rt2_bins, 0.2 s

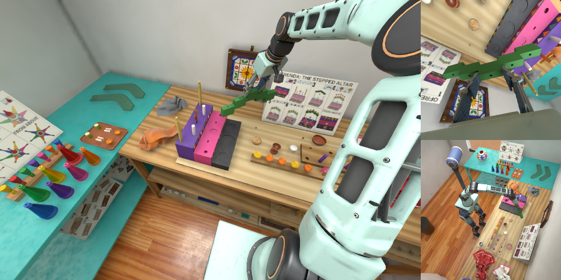R 637 166 321, 24 24 -94, -71 71 0, 59. Base. Camera -8 158 751, 59 19 -79, 30 -95 0

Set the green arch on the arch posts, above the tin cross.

0 118 154 143 127 128 158 163 128 128 128
